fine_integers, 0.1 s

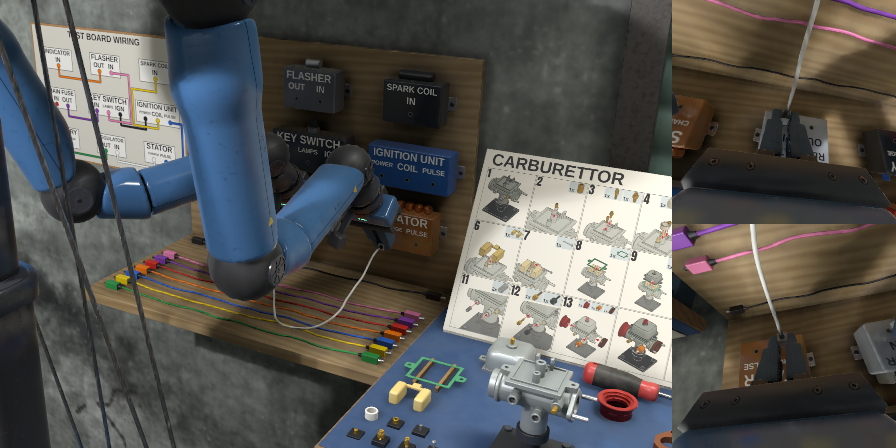R 605 -199 115, 64 0 -77, 0 100 0, 12. L 603 -44 115, 65 0 -76, 0 100 0, 12. Base. Camera -676 -776 677, 83 44 -36, 47 -88 2
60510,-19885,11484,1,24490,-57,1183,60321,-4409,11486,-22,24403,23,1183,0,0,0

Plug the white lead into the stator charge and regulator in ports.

61528,-19892,11549,6,24487,-53,35,61340,-4415,11452,-26,24407,16,15,5,-9,-2
